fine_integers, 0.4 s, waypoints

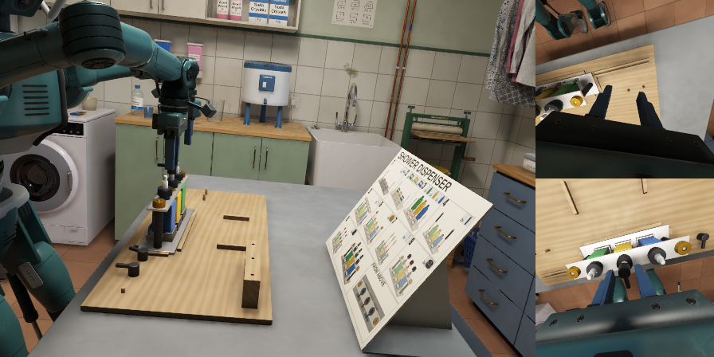R 409 -6 181, 0 0 -100, -2 -100 0, 35. L 391 244 184, 0 0 -100, 46 89 0, 44. Base. Camera 590 -981 426, 5 96 -26, 99 -2 10
40943,-621,18140,-31381,270,44,3506,39090,24418,18372,7391,30478,-52,4387,0,0,0

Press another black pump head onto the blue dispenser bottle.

40594,-5042,23116,-31391,273,32,3506,39094,24395,18382,7401,30474,-25,4387,0,14,0
